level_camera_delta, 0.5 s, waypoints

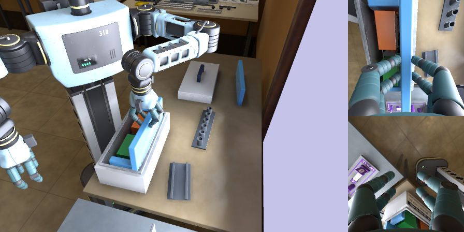R -396 545 375, 0 100 0, -56 0 83, 41, tips 19 -29 131, 19 29 131, -19 29 131, -19 -29 131. L -90 538 585, 4 100 9, 97 -1 -25, 15, tips 18 16 129, 19 -15 130, -19 -15 130, -19 16 130. Base. Camera 735, 0 66 75, 100 0 0

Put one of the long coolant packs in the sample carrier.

R500500500500500500500i500500500m500500500r500500500 L503528502495500501486t500472485i500539473m500540471r500460471 B500500500
